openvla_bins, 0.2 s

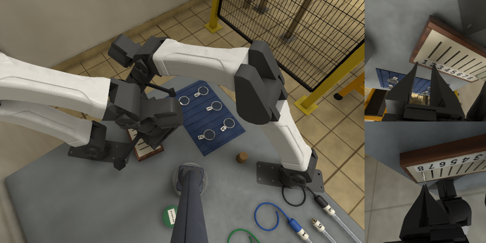R -165 -37 649, -58 58 57, 44 81 -39, 1. L -85 60 622, 24 20 95, -66 -68 31, 30. Camera 624, 0 -44 -90

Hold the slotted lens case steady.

128 128 128 128 127 128 67 128 128 128 128 128 128 103
